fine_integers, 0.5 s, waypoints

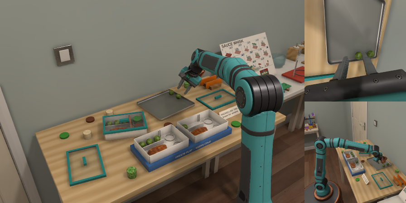R 769 -209 93, 41 19 -89, 82 36 45, 37. Base. Camera -297 609 812, 74 -43 -51, -52 -85 -4
76891,-20864,9318,15490,23733,5717,3712,0,0,0

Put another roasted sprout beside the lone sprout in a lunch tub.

80051,-22687,6512,17095,22246,5285,3712,-6,20,1
